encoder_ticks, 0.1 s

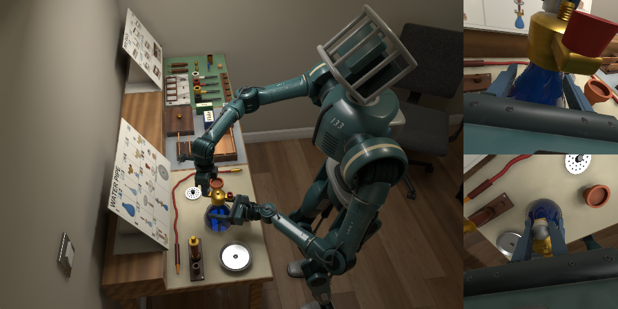R joints 79 3 -82 60 77 -91 -108, 540 14 194, 0 0 -100, -28 -96 0, 27. L joints 17 25 -59 96 -50 -31 -97, 508 23 94, 89 -40 -20, -41 -91 0, 76. Torso joints 481. Base. Camera 563 926 1291, -9 -70 -71, -99 13 0
2950,2080,1118,2729,2921,1014,824,27,2246,2333,1374,3138,1476,1695,946,76,481,0,0,2048

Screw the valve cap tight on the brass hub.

2938,2077,1138,2727,2899,1002,1150,0,2247,2333,1374,3134,1477,1697,947,67,481,0,0,2048
